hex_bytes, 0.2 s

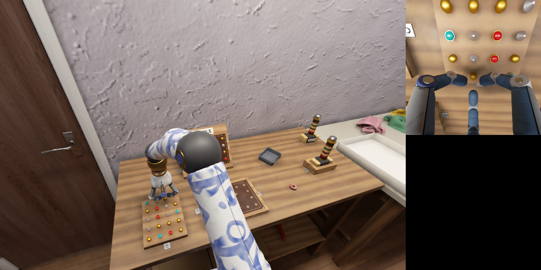R -172 682 507, 1 100 -1, -98 1 22, 25, tips 0 -20 132, 18 10 133, -18 10 133. Base. Camera 729, 0 57 82, 100 0 0

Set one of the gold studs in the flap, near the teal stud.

805807814800800800D26800800800800800800800800800800800800
